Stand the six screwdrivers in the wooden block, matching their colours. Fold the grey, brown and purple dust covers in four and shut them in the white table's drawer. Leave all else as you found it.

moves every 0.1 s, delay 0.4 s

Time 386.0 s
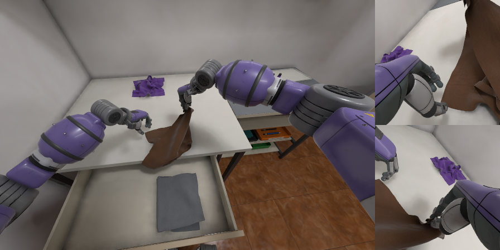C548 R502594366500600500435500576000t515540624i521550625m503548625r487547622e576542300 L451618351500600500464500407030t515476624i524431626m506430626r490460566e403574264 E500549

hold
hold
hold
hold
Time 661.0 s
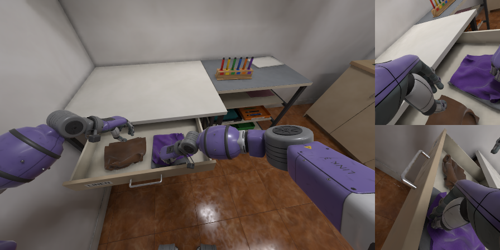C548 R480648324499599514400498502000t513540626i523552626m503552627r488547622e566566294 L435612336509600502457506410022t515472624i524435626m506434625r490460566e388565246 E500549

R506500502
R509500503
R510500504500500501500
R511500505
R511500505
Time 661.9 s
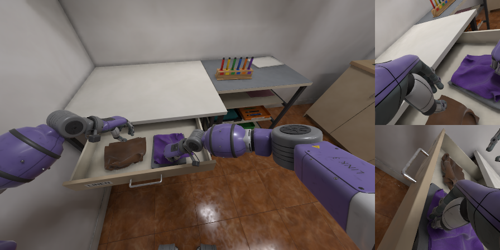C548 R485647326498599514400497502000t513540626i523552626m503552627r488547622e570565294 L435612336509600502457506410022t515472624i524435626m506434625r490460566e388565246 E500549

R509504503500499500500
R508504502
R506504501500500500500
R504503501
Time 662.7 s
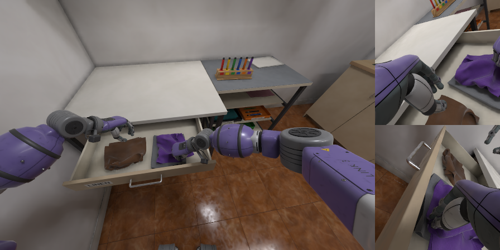C548 R493650329497599515400497501000t514540626i523552626m503552627r488547622e574566292 L435612336509600502457506410022t515472624i524435626m506434625r490460566e388565246 E500549

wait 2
R498500500
R496500500
R494501500e494498503
R493501500
R492501500
R492502499
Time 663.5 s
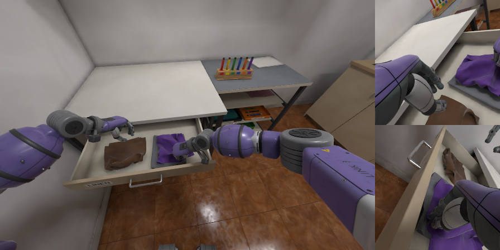C548 R492650329497599515400497502000t514540626i523552626m503552627r488547622e573566292 L435612336509600502457506410022t515472624i524435626m506434625r490460566e388565246 E500549

R493502499
R494501499
R496501500
R497501500
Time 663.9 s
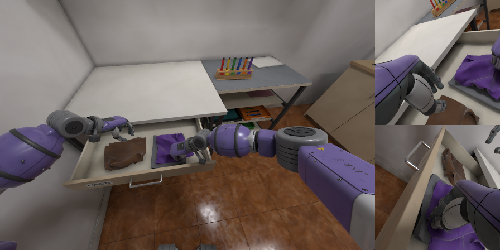C548 R489650329497599515400497502000t514540626i523552626m503552627r488547622e570566293 L435612336509600502457506410022t515472624i524435626m506434625r490460566e388565246 E500549

hold
hold
hold
hold
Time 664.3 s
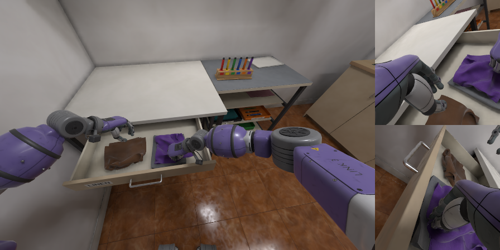C548 R487651329497599515400497502000t513540626i523552626m503552627r488547622e568567293 L435612336509600502457506410022t515472624i524435626m506434625r490460566e388565246 E500549

R500501500
R500503500500501499500
hold
R500501500500500500500
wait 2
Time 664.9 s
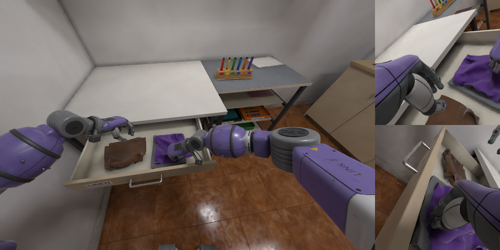C548 R487651328498599515400497502000t513540626i523552626m503552627r488547622e568567293 L435612336509600502457506410022t515472624i524435626m506434625r490460566e388565246 E500549

hold
Rt503522492i497489495m502493496r499503500
R502501500t502505497i498502499m501504498r500509500
R503501500t502487499i498515500m501517500r499519501
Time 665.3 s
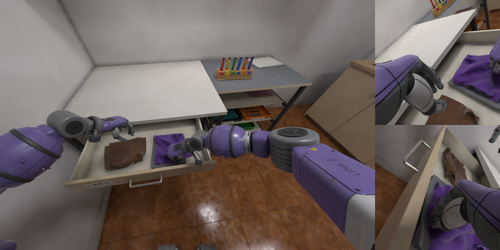C548 R487652329498599515400498502000t513540626i523552626m503552627r488547622e568567293 L435612336509600502457506410022t515472624i524435626m506434625r490460566e388565246 E500549

R503500500t502481499i499519500m500514499r500519500
R503500500t501479500i499518499m500516499r501512499
R503500500t500489500i500510499m500508499r501509499
R503500500i500502500m500504500
R503500500t500498500i500499500
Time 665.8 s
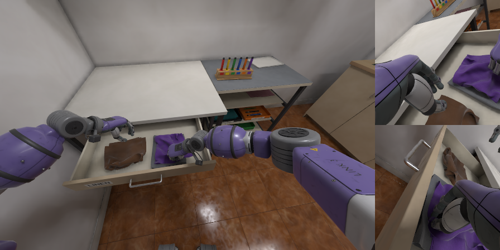C548 R488652328498599515400498502017t515532624i521564626m504565626r487563622e569567293 L435612336509600502457506410022t515472624i524435626m506434625r490460566e388565246 E500549

R503500500t500499500m500499500
R503500500
R503500500t500501500
R502500500
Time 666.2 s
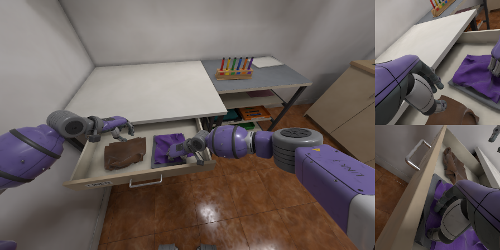C548 R489652328498599515400498502036t515522624i521572626m504572625r488572621e570567293 L435612336509600502457506410022t515472624i524435626m506434625r490460566e388565246 E500549

hold
hold
hold
R501493501
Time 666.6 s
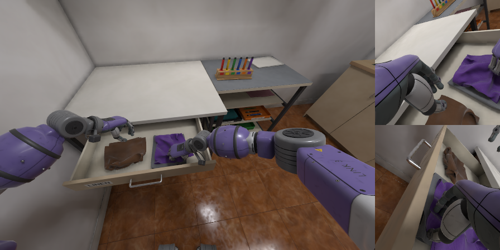C548 R490652328498599515400498502035t515522624i521571625m504572625r488572621e571567292 L435612336509600502457506410022t515472624i524435626m506434625r490460566e388565246 E500549

R500484501
R500476502
R500472502500501500500e510482507
R504471503499505501500e513481505
R509472505499509501500
R512473506499513502500
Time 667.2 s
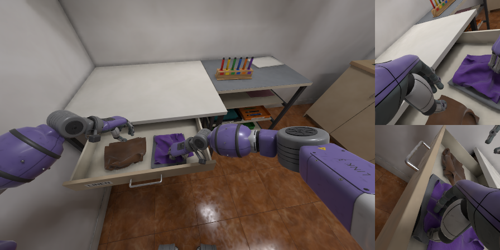C548 R490647329498599515400498502034t515522624i521571625m504572625r488572621e573563294 L435612336509600502457506410022t515472624i524435626m506434625r490460566e388565246 E500549

R513474506498515502500
R515475506497515502500
R516476507497515502500
R519480508496515503500
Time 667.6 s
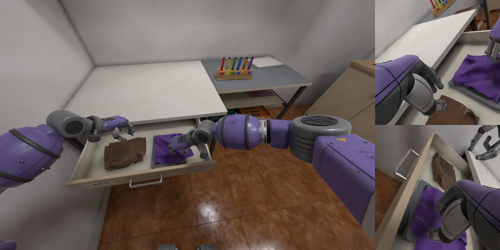C548 R493635330498599514401497512034t515522624i521571625m504572625r488572621e580556294 L435612336510600502457506410022t515472624i524435626m506434625r490460566e388565246 E500549

R522484510494516504500
R524487510493516504500
R523487509494515504500
R521488508495514504500
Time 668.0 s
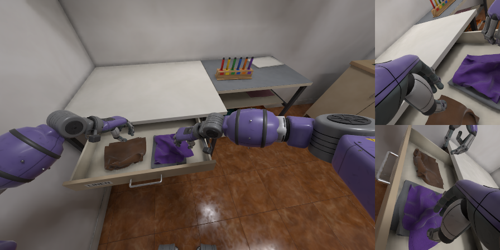C548 R500624333498599511406494534034t515522624i521571625m504572625r488572621e589553291 L435612336510600502457506410022t515472624i524435626m506434625r490460566e388565246 E500549

R518490507495512503500
R513492505496509502500
R509495504498506501500
R505498502499503501500
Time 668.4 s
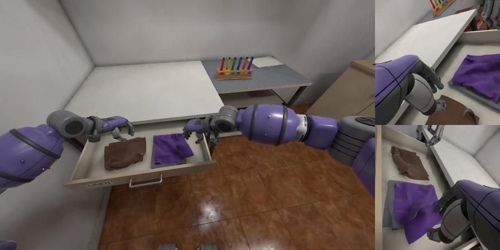C548 R510618337493600503417493556034t515522624i521571625m504572625r488572621e596552286 L435612336510600502457506410022t515472624i524435626m506434625r490460566e388565246 E500549

hold
hold
R500500500
R499501500500501499500t500502500i500498500m500497500r500498500
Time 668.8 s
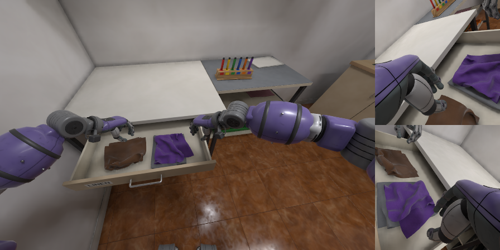C548 R515615339490600499425493566034t515522624i521571625m504572625r488572621e599551284 L435612336509600502457506410022t515472624i524435626m506434625r490460566e388565246 E500549

R497506500500504498500t500504500i500496500m500495500r500495500e496502503
R494512499500508498500t500504500i500496500e493508503
R491517499500513497500t500504500i500498500m500499500e489516502
R489522499500516496500t501516496i500492498m500496499
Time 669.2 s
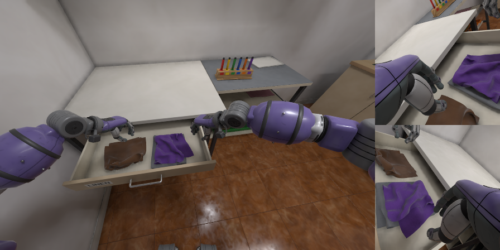C548 R515615339490600499426494567034t515523624i521571625m504571625r488572621e599551285 L435612336509600502457506410022t515472624i524435626m506434625r490460566e388565246 E500549

R488523499500517496500t500501500i500499500m500499500
R489523500500517496500t500509498i500494499m500496499
R489524500500517497500t499493502i500503501m500501501
R490524499501515497500
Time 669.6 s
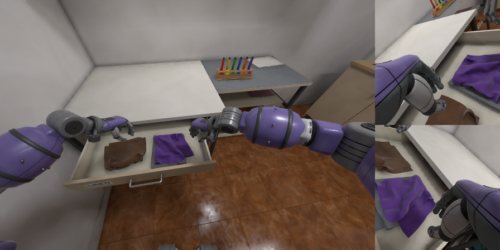C548 R512622339495600499439497579022t516530624i521566625m504567625r488567621e594557286 L435611336509600502457506410022t515472624i524435626m506434625r490460566e388565246 E500549

R493526499501511498500
R496528500500507499500m500501500
R497530500500505500500e486513497
R497528500500505500500
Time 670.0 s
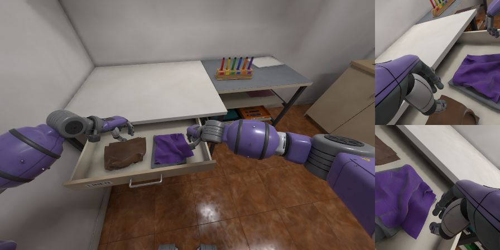C548 R507632339500600500460500592020t515530624i521565625m504565625r488567621e585567286 L435612336509600502457506410022t515472624i524435626m506434625r490460566e388565246 E500549

R498524500
R499521500500502500500
R500515500
R500510500
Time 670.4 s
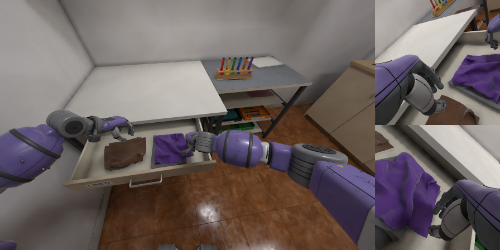C548 R506645339500600500469500595024t515528624i521566625m504566625r488567621e579574284 L435612336509600502457506410022t515472624i524435626m506434625r490460566e388565246 E500549

R500506500
hold
R500500500
hold
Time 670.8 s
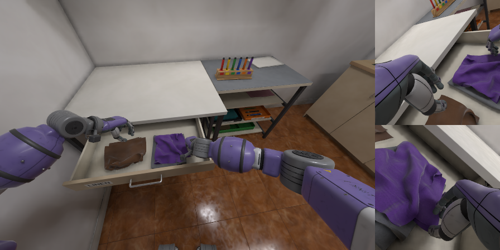C548 R505652339501600500470501596024t515528624i521566625m504566625r488567621e576577282 L435612336509600502457506410022t515472624i524435626m506434625r490460566e388565246 E500549

hold
hold
hold
R500500501
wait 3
R500501502
R499502503
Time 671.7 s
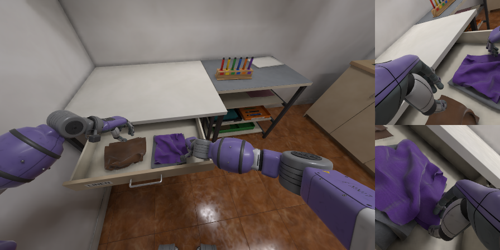C548 R505653339500600500470500596024t515528624i521566625m504566625r488567621e575578282 L435612336509600502457506410022t515472624i524435626m506434625r490460566e388565246 E500549

R499501502501500500500
hold
hold
hold
R500501500
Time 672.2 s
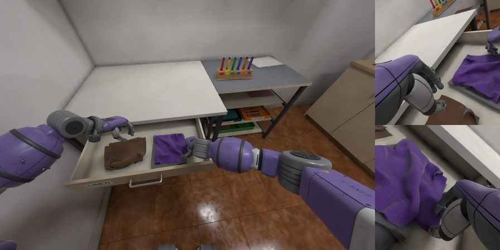C548 R505653340500600500470500596024t515528624i521566625m504566625r488567621e575578282 L435612336509600502457506410022t515472624i524435626m506434625r490460566e388565246 E500549

R500502500
R500503500
R500503500
R500503500
hold
